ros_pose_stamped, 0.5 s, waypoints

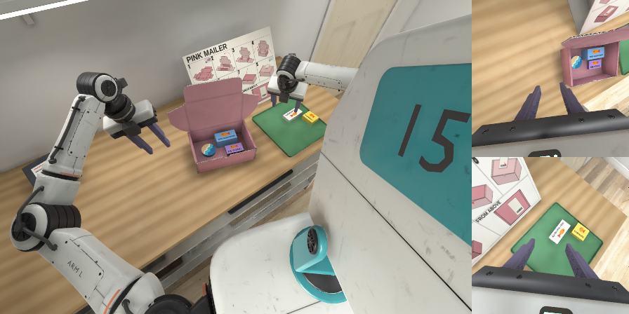R 643 -257 108, 28 -29 -91, -62 -78 6, 81. L 531 253 162, 1 -25 -97, 3 -97 25, 50. Base. Camera 65 147 744, 52 -18 -84, -28 -96 3
right_pose: {position: {x: 0.6426, y: -0.2569, z: 0.1082}, orientation: {x: 0.925, y: -0.318, z: 0.187, w: 0.094}}
right_gripper: {position: 0.0809}
left_pose: {position: {x: 0.5308, y: 0.2531, z: 0.1615}, orientation: {x: 0.992, y: 0.014, z: 0.001, w: 0.128}}
left_gripper: {position: 0.0503}
base: {forward: 0.0000, left: 0.0000, turn_left: 0.000}

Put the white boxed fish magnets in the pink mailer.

right_pose: {position: {x: 0.6517, y: -0.2870, z: 0.0950}, orientation: {x: 0.797, y: -0.535, z: 0.233, w: 0.156}}
left_pose: {position: {x: 0.5308, y: 0.2530, z: 0.1616}, orientation: {x: 0.992, y: 0.014, z: 0.001, w: 0.129}}
base: {forward: -0.0001, left: 0.0000, turn_left: 0.000}
